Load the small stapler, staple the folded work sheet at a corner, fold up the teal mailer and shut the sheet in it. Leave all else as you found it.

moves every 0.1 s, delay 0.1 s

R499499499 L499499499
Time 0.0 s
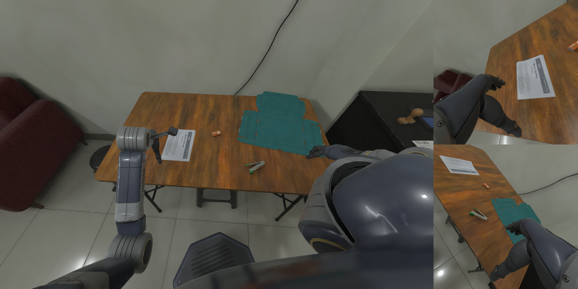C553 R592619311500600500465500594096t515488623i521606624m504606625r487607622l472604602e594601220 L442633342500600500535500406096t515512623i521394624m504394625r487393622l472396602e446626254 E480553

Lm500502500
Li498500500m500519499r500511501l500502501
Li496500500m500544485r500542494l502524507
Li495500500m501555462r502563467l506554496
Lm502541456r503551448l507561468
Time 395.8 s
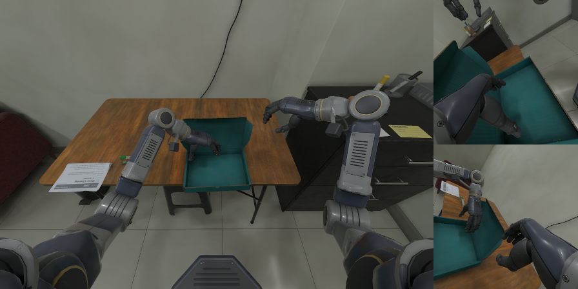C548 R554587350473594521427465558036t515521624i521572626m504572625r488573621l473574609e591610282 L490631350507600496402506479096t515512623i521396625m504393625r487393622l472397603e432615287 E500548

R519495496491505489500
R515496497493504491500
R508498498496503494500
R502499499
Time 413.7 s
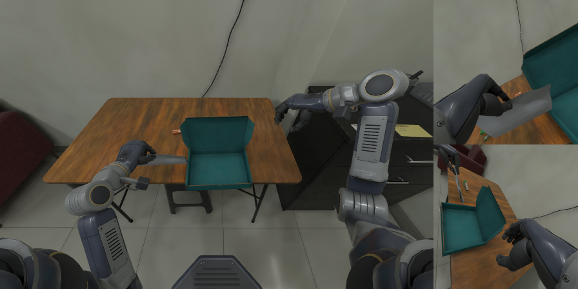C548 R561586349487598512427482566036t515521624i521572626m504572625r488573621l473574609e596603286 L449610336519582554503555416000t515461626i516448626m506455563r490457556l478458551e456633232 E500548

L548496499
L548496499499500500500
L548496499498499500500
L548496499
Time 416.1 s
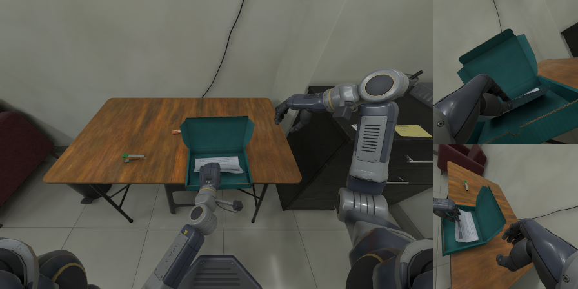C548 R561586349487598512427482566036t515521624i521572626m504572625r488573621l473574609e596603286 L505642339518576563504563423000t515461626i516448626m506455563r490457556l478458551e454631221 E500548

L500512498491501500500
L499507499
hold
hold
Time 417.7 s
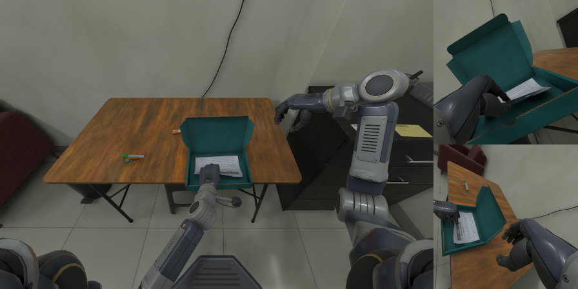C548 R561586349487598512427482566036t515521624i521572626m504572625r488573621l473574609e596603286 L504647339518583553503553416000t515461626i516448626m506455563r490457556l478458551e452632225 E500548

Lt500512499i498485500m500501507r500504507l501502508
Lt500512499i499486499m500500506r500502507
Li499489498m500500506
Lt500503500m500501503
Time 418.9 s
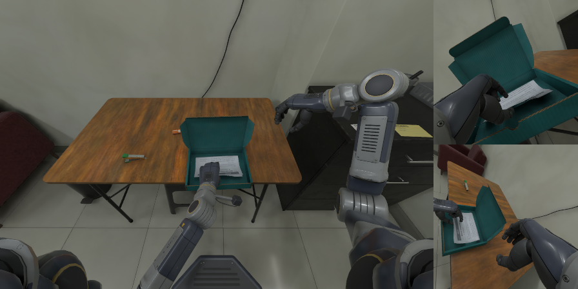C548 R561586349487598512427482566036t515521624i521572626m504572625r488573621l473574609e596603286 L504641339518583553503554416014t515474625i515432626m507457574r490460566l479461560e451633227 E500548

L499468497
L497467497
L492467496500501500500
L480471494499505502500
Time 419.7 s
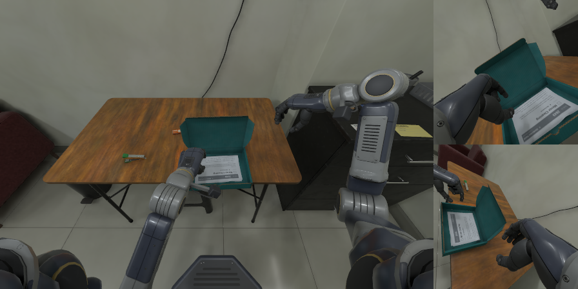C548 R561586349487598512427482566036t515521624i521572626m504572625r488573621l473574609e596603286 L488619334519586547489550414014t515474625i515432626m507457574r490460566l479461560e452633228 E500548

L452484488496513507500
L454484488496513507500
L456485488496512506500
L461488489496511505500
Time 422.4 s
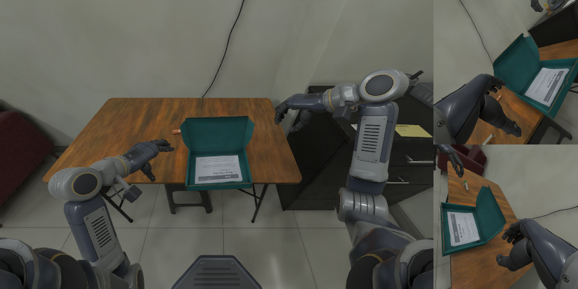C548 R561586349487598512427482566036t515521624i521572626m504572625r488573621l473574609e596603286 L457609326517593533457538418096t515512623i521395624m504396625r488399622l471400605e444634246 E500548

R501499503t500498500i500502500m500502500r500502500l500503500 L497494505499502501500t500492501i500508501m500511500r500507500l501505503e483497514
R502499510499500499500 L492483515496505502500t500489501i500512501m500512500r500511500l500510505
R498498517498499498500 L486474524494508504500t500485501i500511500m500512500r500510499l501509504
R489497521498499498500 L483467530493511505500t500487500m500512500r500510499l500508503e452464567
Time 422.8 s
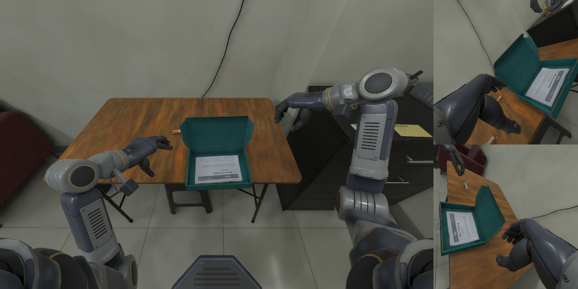C548 R561586352488599511427483566039t515520624i521573626m504574625r488574621l473577609e596602287 L455606329517594530453534418087t515505624i521403627m504403625r488402622l472403606e435631254 E500548

R483497523498499497500 L485464535492512505500t500487500i500507499m500512500r500511500l500511502e461454566
R481497524497498497500 L491463538492512506500t500487500i500511500m500512500r500513500l500515501e465447557
R481497525497498497500 L500470541493510506500t500488500i500512500m500512500r500512500e469445545
R481497525498499497500 L511480545494507506500t500496500i500512500m500505500r500506500l500503499e484451538
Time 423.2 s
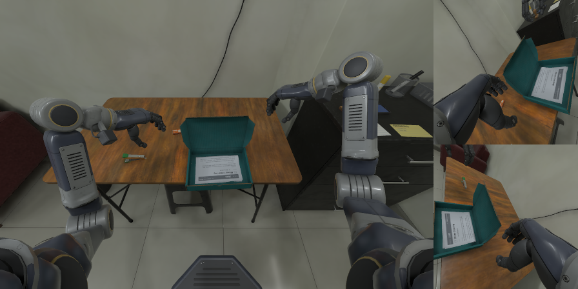C548 R556585361491599507425489565040t515519624i521574626m504574625r488575621l473577609e594594294 L449591344513598515437520425059t515489624i521414625m504417625r488415622l472418610e417612281 E500548

R482497524498499497500 L519488547494504505500t500498500i500505500m500505500r500505500l500501500
R484497522498499497500 L525492546495503505500t500498500i500504500r500503500
R486498519498499497500 L525496541497502505500t500501500i500501500m499500500
R488498516499499498500 L521497534498502504500t500496500i500504500m500501500
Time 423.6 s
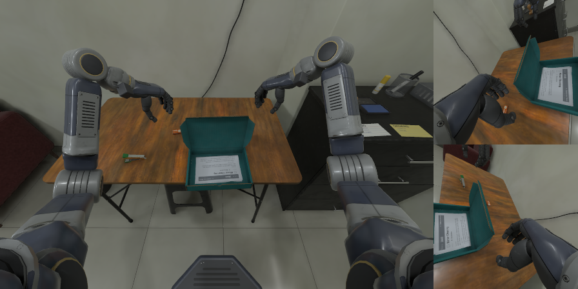C548 R547584374497600501423497564040t515519624i521574626m504574625r488575621l473577609e587583304 L458584366505600503429505430043t515483624i521424625m504425625r488424621l472423609e417589301 E500548

R492497510500499499500 L514498522499501502500t500498500i500501500
L506499509500500501500t500496500i500502500m500502500
R499499499 Lt500499500i500499500m500501500
hold
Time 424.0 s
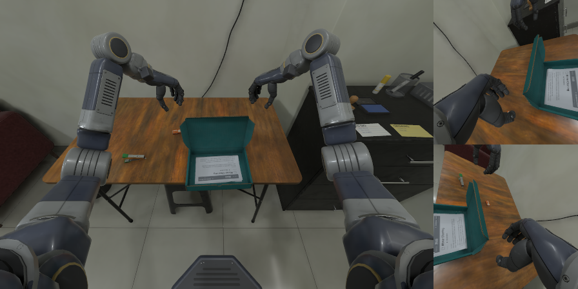C548 R544584377498600501422498563040t515519624i521574626m504574625r488575621l473577609e584581306 L462584374501600500428501430039t515480624i521427625m504426625r488425621l472423609e421584305 E500548

R500500498500500500500
R499507498 L501507499
R498519497500502500500 L503520498500498500500
R497528497500503500500 L504529497500497500500
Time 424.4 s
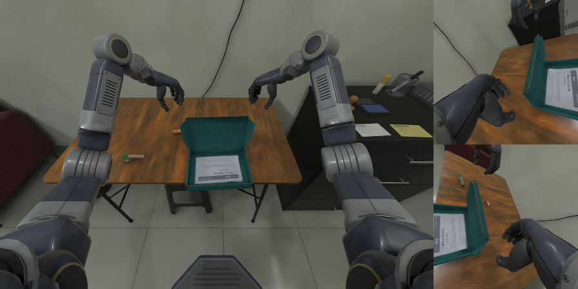C548 R544585377498600501422498563040t515519624i521574626m504574625r488575621l473577609e584582306 L462585374502600501428501430039t515480624i521426625m504426625r488425621l472423609e421585304 E500548

R496531496500502500500 L504531496501497499500
R495530496500502501500 L504529496501497499500
R496527496 L504527496500498500500
R496521496500499500500 L506521496500501500500e500510493
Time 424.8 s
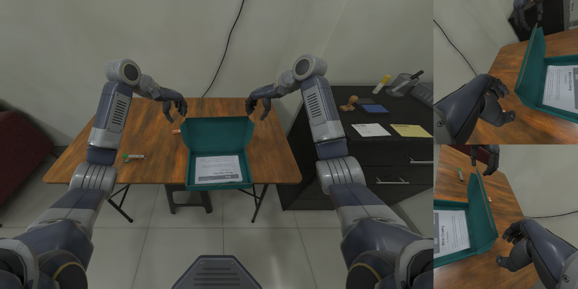C548 R542600376498600500425498566040t515519624i521574626m504574625r488575621l473577609e584594300 L465600373502600501432502427039t515480624i521426625m504426625r488425621l472423609e422597298 E500548

R495512496501495500500 L506512497500505500500e500504497
R494507496501494500500 L506506498500506500500
R493504497500495499500 L506505497500505500500
R493502497 L507503497
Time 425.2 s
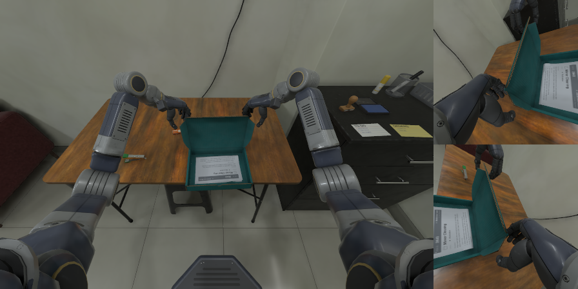C548 R540605375498600501421497562040t515519624i521574626m504574625r488575621l473577609e583596299 L467605372502600501428502431039t515480624i521426625m504426625r488425621l472423609e422599298 E500548

R493500497500502500500 L507501498500499500500
R494500497500506501500 L506499498500495500500
R496499497500507501500t500501500e502502498 L504498497500493500500
R496499497500507500500t501502500 L504499497500493500500
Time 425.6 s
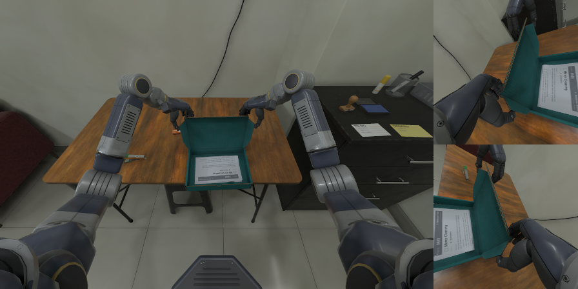C548 R537606374498600501424498564042t514518624i521574626m504574625r488575621l473577609e583597299 L470606372502600501430502429040t514481624i521426625m504426625r488425621l472423609e423600297 E500548

R496499498500506500500 L505499498500495500500
R495500498t502503500 L505499499
R494500499500499500500 L506500500500501500500t502498500
R493499499500496500500t503504500 L507500500501503500500
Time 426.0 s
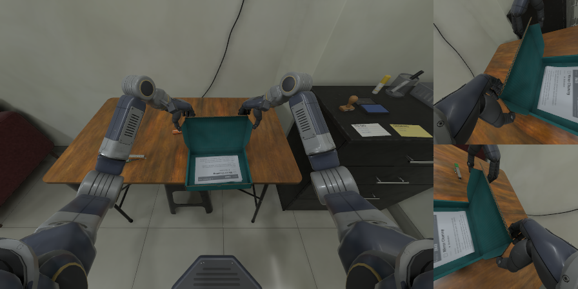C548 R535606374498600501428498569042t514517625i521574626m504574625r488575621l473577609e582598299 L471606371502600501434502425042t513483625i521426625m504426625r488425621l472423609e424600297 E500548

R492499499500495500500t503505500 L507499500500505500500t503496500
R492500500500495500500 L507500500500505500500
R492500500500494500500t503506500 L507500501500505500500
R492500499500494500500t503507499i499500499 L508500501500506500500t503494499
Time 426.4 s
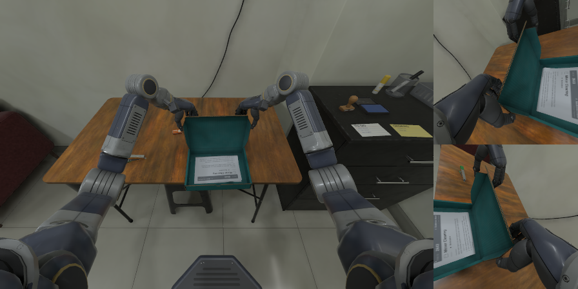C548 R533606374498600500423498564043t514516625i521574626m504574625r488575621l473577609e581596300 L474606372502600501429502430043t514484625i521426625m504426625r488425621l472423609e426599299 E500548

R492501499501494500500 L508500500500506500500t503493499
R493501499t503509499 L506501500500504499500t503491499
R495500499500498501500i501500500 L504500499t501492499i501502500m500501500r500507500l500506500
Rt501507499m500499500r500495500l500495500 L503500499501501500500t500489499i501504500m500502500
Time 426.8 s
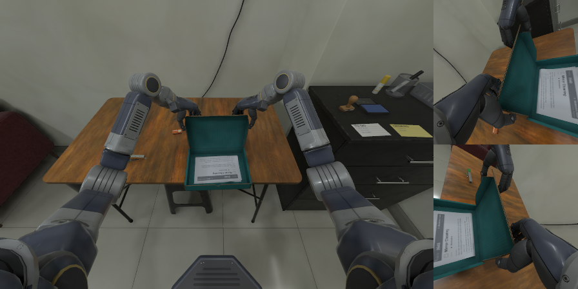C548 R530606375499600501419498559044t515516625i520575625m504574625r488575621l473577609e580596301 L476606373502600500424502434045t515485625i520425625m504426625r488425621l472423609e426598300 E500548

Rt501510498i501498500m500498499 Lt500487498i501506499r500505500
Rt501512498i500496500m500497499 Li500504499
Lt501489499
Rt501512499 Lt501491499
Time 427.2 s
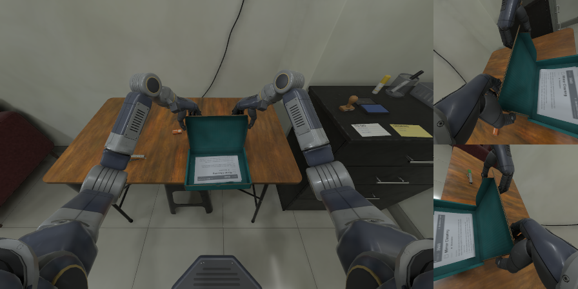C548 R530606375498600501419498559042t515516624i520574625m504572624r488570621l473572609e580596301 L477607373501600501424502435041t514484624i520427625m504428625r488431621l472429609e427598300 E500548

Rt501510499i501497500 Lt500493500i501502500
Ri501498500m500501500 Lt500494500i501501500m500499500
Rt500506500i501499500 Lt500496500i501500500
R499501491502499502500t500505500i501500500 L501501491502501498500
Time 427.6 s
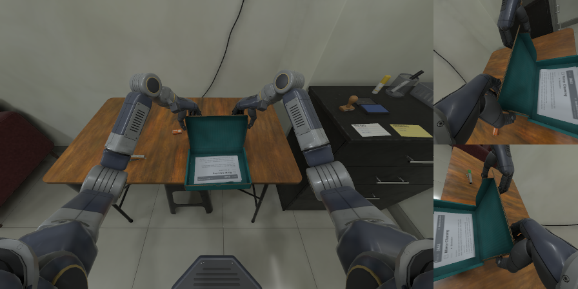C548 R530606375498600501419498559041t515517624i520574625m504572624r488570621l473572609e580596301 L477607373501600501424502435042t514485625i520427625m504427625r488431621l472429609e427598300 E500548

R500503481506499504500t500504500m500501501 L501503480506501496500t501496499i501499500m500499500
R501505475508499505500i501501500 L501505474508501495500
R501507474508499506500t502505500 L501507473509501495500t502494500
R501509475508498506500 L501509474509502494500t502490500i500503500m500501500
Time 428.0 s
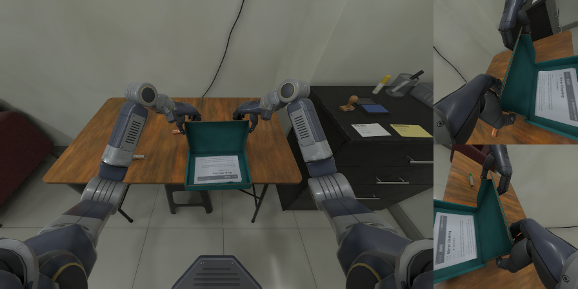C548 R531608367492599510419488557043t513515625i521574625m504573625r488570621l473572609e582607292 L477608365507599510424512436045t513486624i521426625m504426625r488431621l472429609e425609290 E500548

R501510475508498505500 L501511475508502494500t503487499i500504500m500502500
R500512476508498505500i500499500 L501513476508502495500e502526466
R500514477508497506500 L501515477509503496500t503491499e504525463
R500515478508497506500t503506500 L501516478508503496500t502495500i500502500m500499500
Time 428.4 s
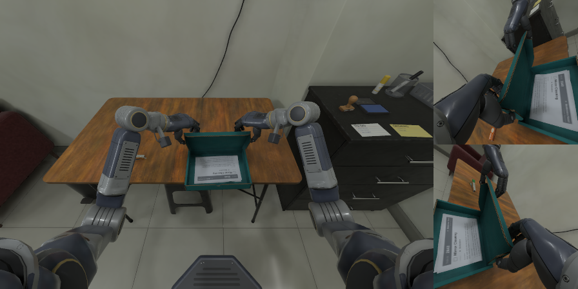C548 R531611359485597520419476554044t513515625i521575625m504573625r488570621l473572609e582616281 L477611357514597522424525440041t514483624i521427625m504428625r488431621l472429609e425618279 E500548

R501516479508497505500 L501517479508503495500t501497500
R500512486506497503500 L501512486506503497500t501497500i500501500
R499505494t503505499 L501506494t501497500m500499500
hold
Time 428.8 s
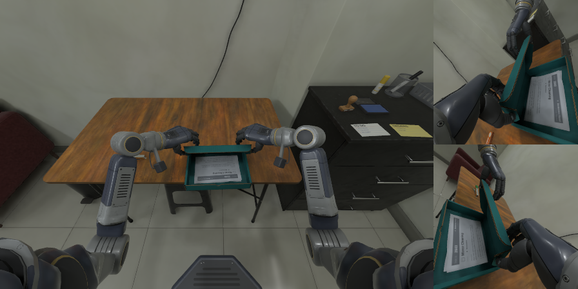C548 R531617351477592531419464547043t514515625i521575625m504573625r488570621l473572609e578626268 L477617350521592533424536447042t514484625i521427626m504427625r488431621l472429609e430627264 E500548

Ri499500500 Lt502497500i501500500
Rt503506500
Rt501508500i500499500
hold
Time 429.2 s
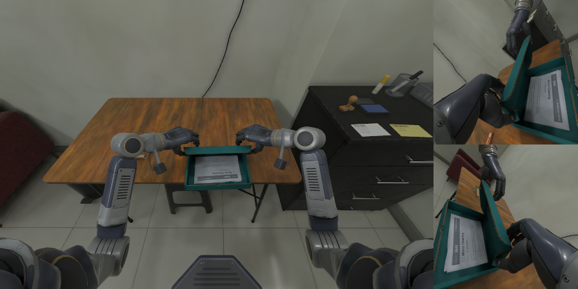C548 R531617351477592531419465547044t514515624i520575625m504573625r488570621l473572609e578626267 L477617349521592532424536447044t514485625i521426626m504426625r488431621l472429609e430627264 E500548

R499501499 Lt502495500i500501500
R499507493503499502500t502507499 L501507493503501498500
R500514486506497504500t502505500 L501515486506503497500
R500518483508496504500i501500500 L501519483508504496500
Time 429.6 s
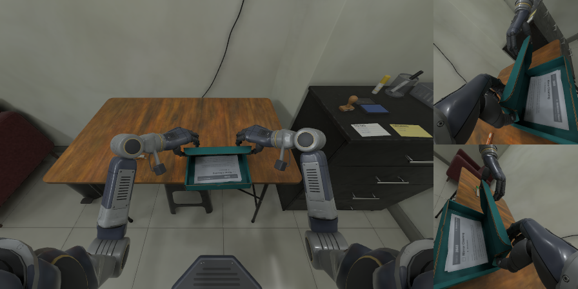C548 R531618350476592532419463546043t513516625i521574625m504573625r488570621l473572609e577627265 L477618348522591534424538448044t514485625i521427626m504426625r488431621l472429609e431629261 E500548

R500520484509496504500t502504500 L501521483509505496500
R500522485508495504500 L501522485509505497500
R500522487508495504500m500501500 L501523487509505497500
R500522489509495503500t503504500i499500500 L501523489508505497500
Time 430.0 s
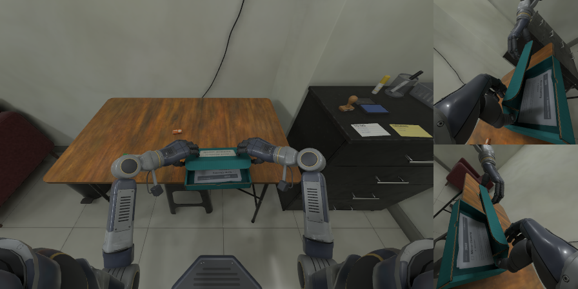C548 R532626344469586541419453536044t513515625i521575625m504573625r488570621l473572609e568632251 L477626342529585544423548458044t514485625i521427626m504426625r488431621l472429609e442633246 E500548

R500522490508495503500 L501522490508505498500
R499515493505497502500t502505500 L501516493506503499500t502496500
Rt502506499m500499500
Rt502505500m500501500r500505500l500505500
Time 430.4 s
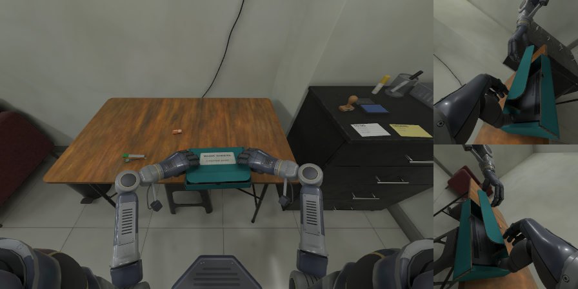C548 R532634341463579548419447525045t513515625i521575625m504574625r488570621l473572609e561634243 L477635339534579551422555469044t514485625i521427626m504426625r488431621l472429609e451634237 E500548

hold
Rt503506500m500501500
Rt503507499
Rt504508499
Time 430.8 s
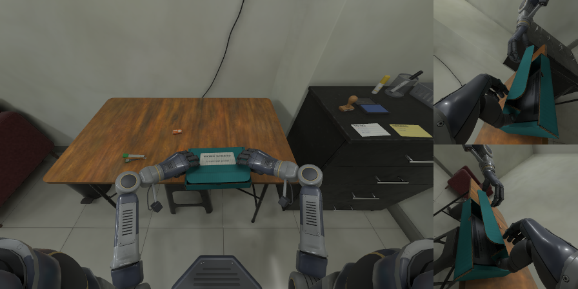C548 R532634340463579548419447525045t513515625i520575625m504575625r488575621l473577609e561634242 L477635339535578552422555469044t514486625i521427626m504426625r488431621l472429609e451634237 E500548

R500499499500500500500t504509499 L500500499500500500500
Rt504509499
Rt504509499
Rt504509499
Ri501499500
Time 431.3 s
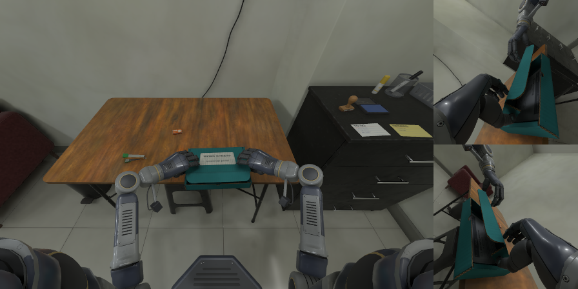C548 R532634340463579548419447526042t514517624i520575625m504575625r488575621l473577609e561634242 L477635339534578552422555469044t514486625i521426626m504426625r488431621l472429609e451634237 E500548

R498500499t504509499
R497501499 L502502498
R496501498501499500500t503509499 L503503498499501499500
R496501498t503510499 L502502498
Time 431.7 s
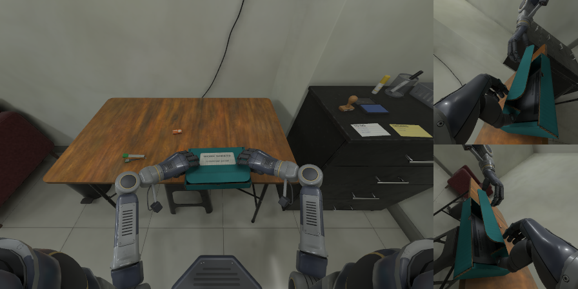C548 R532635340463579549419447525042t515518624i521574625m504575625r488575621l473577609e561634242 L477635339535578551422555469044t513486625i521427626m504426625r488431621l472429609e451634237 E500548

R497500498500499501500 Lt503494500
L502501498500501500500t504493500
Rt502510499
Lt504493499
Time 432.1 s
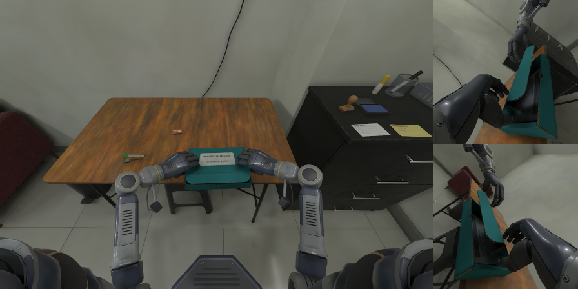C548 R532635340462579548419446525041t516519624i521574625m504575625r488575621l473577609e561634242 L477635338535578551422555469044t513486625i521427626m504426625r488431621l472429609e451634237 E500548

Rt502510499
Lt503495500
Ri500499500 Lt503495500
Lt503494500
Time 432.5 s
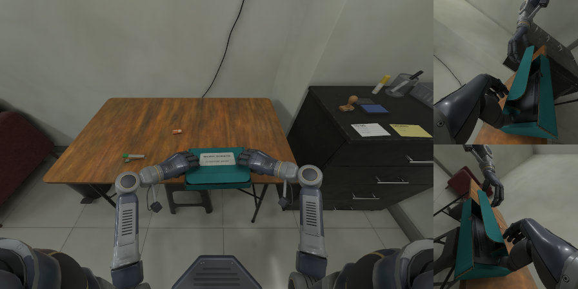C548 R532635340462579548419446525040t516519625i521574625m504575625r488575621l473577609e561634242 L477635338535578551422555469044t514486625i521427626m504426625r488431621l472429609e451634237 E500548

R499499499t501510499 L500500498
R504497499 L496498498
R508495499 L492496498
R510493500t501507499 L489495499
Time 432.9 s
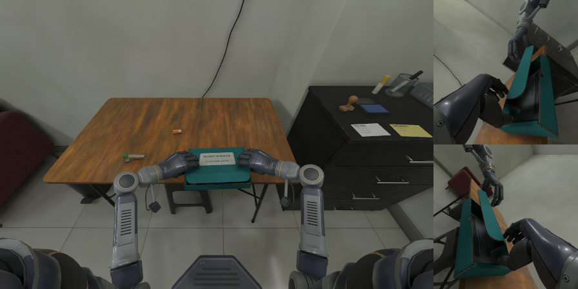C548 R533634340462579548419446525038t516522625i521576626m504575625r488575621l473577609e561634242 L476634338535578551422555469043t514484625i521425626m504426625r488431621l472429609e451634237 E500548

R510487500 L490489499t502497500
R509478500t499498500 L491480499t500497500i500503500m500502500r500502500l500502500
R508472499t499493500i500501500 L492473499t499500500i500500499m500499500r500494500l500494500
R507470500t498492501 L493470499m500499500
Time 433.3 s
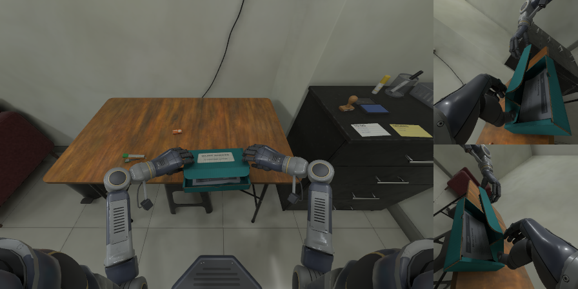C548 R538625340462579548419446524034t516525624i521574625m504575625r488575621l473577609e565633247 L472626338535579551422555469038t516480625i521427626m504427625r488431622l472429609e446634241 E500548

R505472505497499498500 L497473497498498501500
R502479514492497495500 L505479496495493501500
R499487521488496493500t500499500 L513485494492489501500i500500501
R497493526485496492500 L519492493490487501500
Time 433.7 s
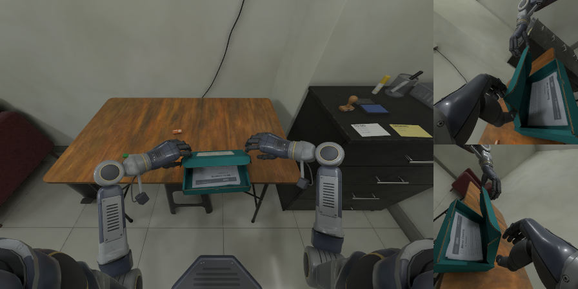C548 R539616346466586538415455527040t515519625i521575625m504575625r488575621l473577609e578628261 L473617336529583548425551458040t515481625i521426625m504426625r488425622l472423609e444634244 E500548

R496496528484495491500 L522497492490486501500
R494498529485495491500 L521498492490485501500
R489501530486495491500 L521497492489485501500
R481507533488493490500 L521497492489485501500
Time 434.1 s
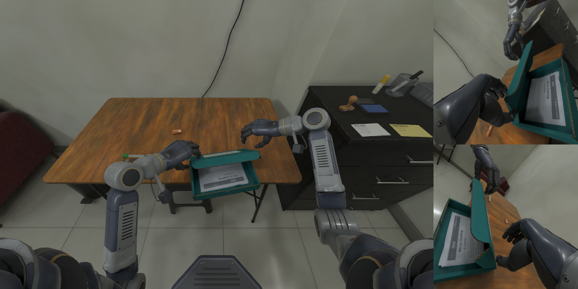C548 R536616358477596513408474529040t515519625i521575625m504575625r488575621l473577609e585613284 L482616333518590539436541435040t515481625i521426626m504426625r488425622l472423609e444634244 E500548

R474514535492491489500 L521498493489484501500
R468520534496491490500 L520498493489484501500
R465523532499491492500 L519498493490485500500
R467523529500491493500 L518498493490486500500
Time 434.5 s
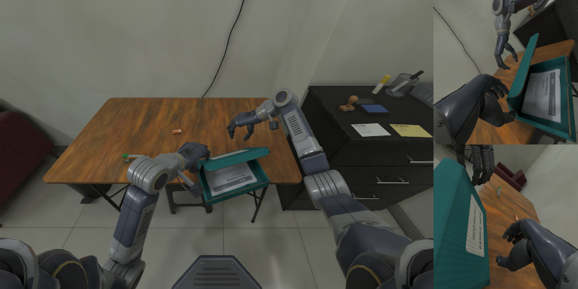C548 R524624373491600501402491517040t515519625i521575625m504575625r488575621l473577609e575598301 L491615329509596526453527416040t515481625i521426626m504426625r488425622l472423609e440632256 E500548

R470523526500492493500 L518499494490487501500
R476526519501493494500 L519499494490487501500t500499499
R484530512501495496500 L519499494490486501500
R493531503501498498500 L517502494492488501500e511488529
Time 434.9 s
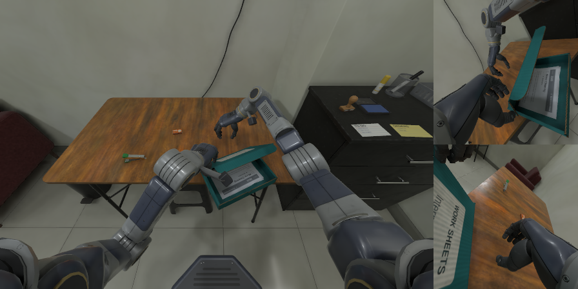C548 R513636382499600499400499507040t515519625i521575625m504575625r488575621l473577609e560586310 L499615326503599512471513405040t515481624i521426626m504426625r488425622l472423609e444626273 E500548

R498529497 L513507495494491500500t501499500
R501526494 L507513497496495500500
R501520494 L502517500
R500514493 L500519501
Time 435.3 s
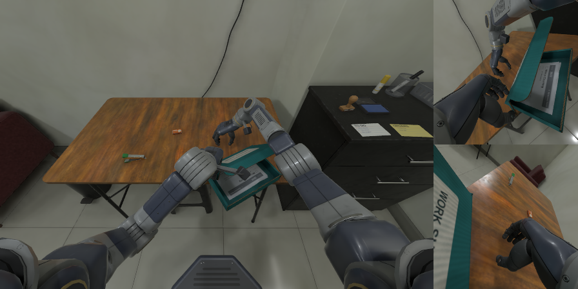C548 R513646381500600500400500506040t515519625i521575625m504575625r488575621l473577609e557588309 L503620325501600506480507402039t515480624i521426626m504426625r488425622l472423609e445625276 E500548

R500507492 L500519500t500500501
L500519500
L500519500t500501500i500500499
R500499498 L500512500
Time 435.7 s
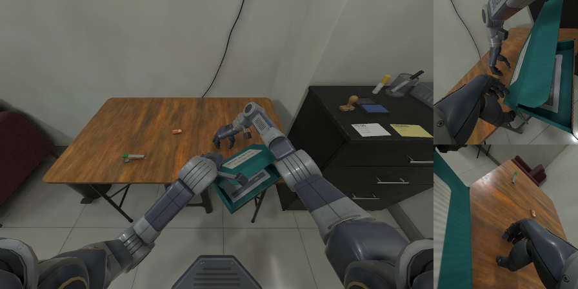C548 R513649379500600500400500506040t515519625i521575625m504575625r488575621l473577609e559593308 L503628326502600506479507402040t515481625i521426626m504426625r488425622l472423609e444628268 E500548

hold
hold
hold
Li500500501
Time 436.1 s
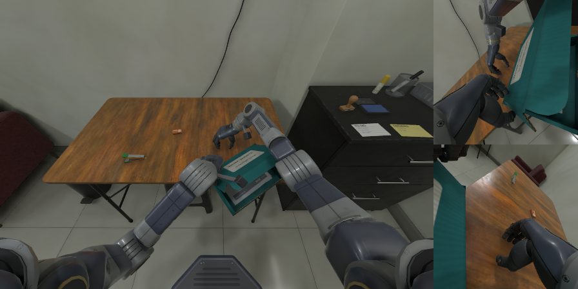C548 R513649379500600500400500506040t515519625i521575625m504575625r488575621l473577609e559593307 L503630326502600506479507402040t515481624i521426625m504426625r488425622l472423609e444630265 E500548

hold
R501498498 L500499498
L500499498
L500499499
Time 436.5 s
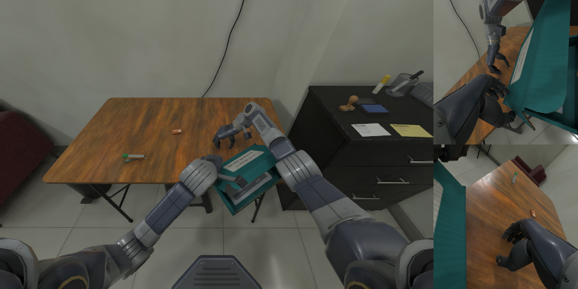C548 R513649379500600500400500506040t515519625i521575625m504575625r488575621l473577609e560593307 L503630326502600506479507402040t515481624i521426626m504426625r488425622l472423609e444630265 E500548

hold
hold
L498498499
L497497500
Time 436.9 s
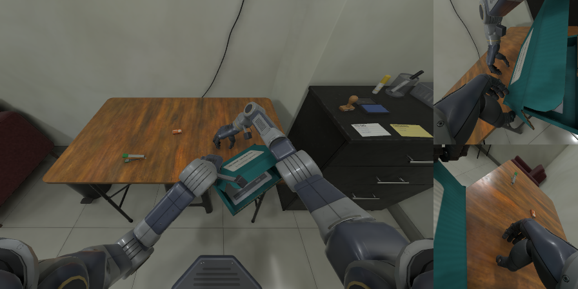C548 R513649379500600500400500506040t515519625i521575625m504575625r488575621l473577609e560593307 L502630326502600506479507402040t515481624i521426626m504426625r488425622l472423609e444630265 E500548

L497497500
L497497500
L496497500
L496497500
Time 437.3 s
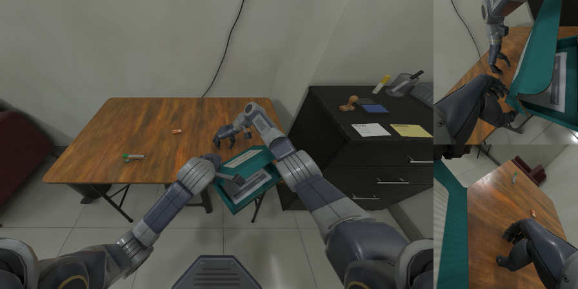C548 R513649379500600500400500506040t515519625i521575625m504575625r488575621l473577609e560593307 L501629326502600507479507402040t515481624i521426626m504426625r488425622l472423609e444629266 E500548

L497497500
L497496500
L496496500
L496497501
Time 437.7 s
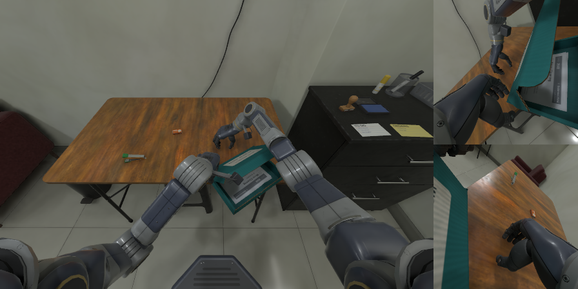C548 R513649379500600500400500506040t515519625i521575625m504575625r488575621l473577609e560593307 L499627327502600506479507402040t515481624i521426626m504426625r488425622l472423609e443629266 E500548

L495496501
L494494501
L493493501
L491493501
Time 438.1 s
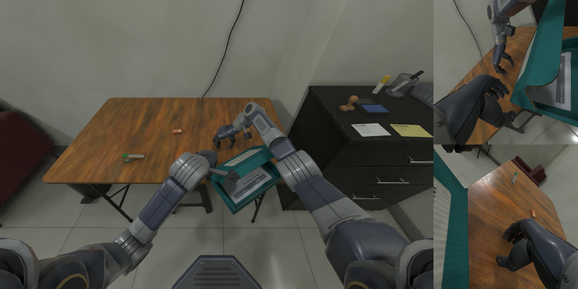C548 R513649379500600500400500506040t515519625i521575625m504575625r488575621l473577609e560593307 L497625328502600507479507402040t515481624i521426626m504426625r488425622l472423609e443629267 E500548

L488492501
L484491500
L481491498
L479492496
